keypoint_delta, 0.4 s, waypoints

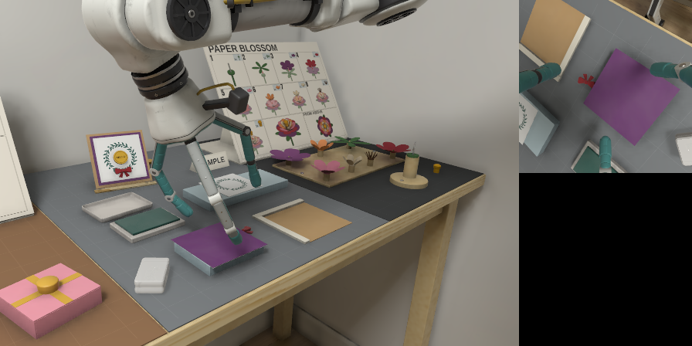R -38 261 581, 33 89 31, -64 46 -62, 112, tips 0 -63 200, 54 31 199, -54 31 199. Base. Camera 329, 1 33 94, 100 -4 0

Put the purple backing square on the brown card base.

R511527511497502497503498503t500502500i497499500m503499500
